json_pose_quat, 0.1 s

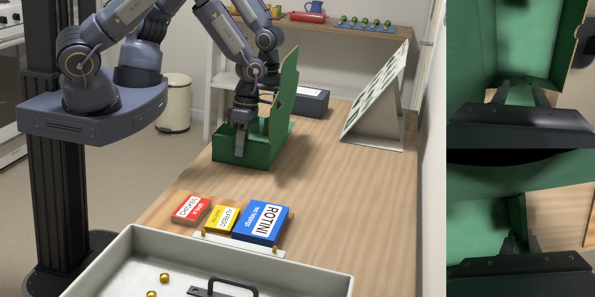R 485 -95 45, 0 -17 -99, -1 -99 17, 25. L 494 129 87, 2 0 -100, -100 3 -2, 48. Base. Camera 824 -1417 644, -26 88 -40, 95 31 6
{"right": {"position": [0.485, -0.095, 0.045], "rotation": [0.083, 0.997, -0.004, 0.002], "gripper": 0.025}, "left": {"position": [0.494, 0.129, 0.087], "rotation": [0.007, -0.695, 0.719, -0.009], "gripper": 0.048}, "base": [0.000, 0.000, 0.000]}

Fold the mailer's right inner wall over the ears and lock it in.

{"right": {"position": [0.485, -0.099, 0.041], "rotation": [0.101, 0.995, -0.003, 0.000], "gripper": 0.015}, "left": {"position": [0.493, 0.129, 0.084], "rotation": [0.004, -0.694, 0.720, -0.006]}}
